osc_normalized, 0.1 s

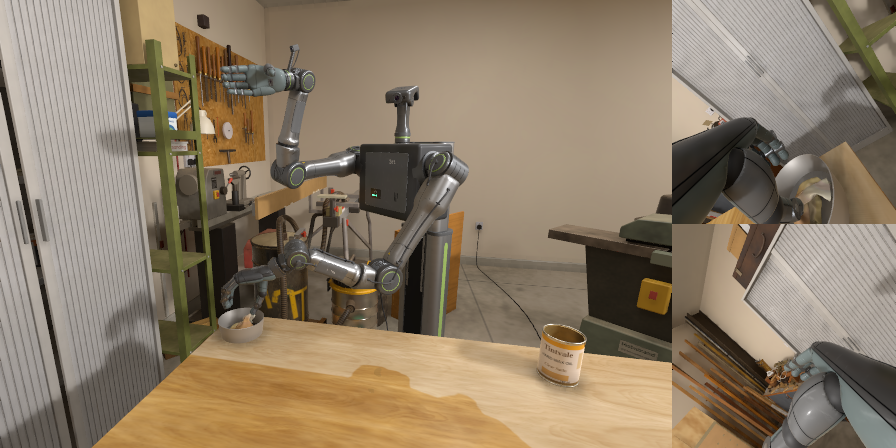R 709 58 843, 59 79 -17, 80 -60 2, 114, tips 18 -13 147, 25 124 148, 5 125 149, -15 125 145, -33 123 122. L 772 66 149, 33 -9 -94, -76 56 -32, 59, tips 18 -17 148, 25 -95 150, 5 -94 149, -15 -95 145, -33 -98 130. Camera 1068 1072 645, -53 -82 -22, -84 54 0

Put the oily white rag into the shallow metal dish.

[0.000, 0.000, 0.000, 0.000, 0.000, 0.000, -1.00, 0.000, 0.000, 0.000, 0.000, 0.000, 0.000, 0.000, 0.000, 0.000, 0.000, 0.000, 0.000, 0.000, 0.000, 0.000, -0.044, 0.015, 0.122, 0.000, 0.000, 0.000, -0.13, 0.000, 0.000, 0.000, 0.000, 0.000, 0.000, 0.000, 0.000, 0.000, 0.000, 0.000, 0.000, 0.000, 0.000, 0.000]
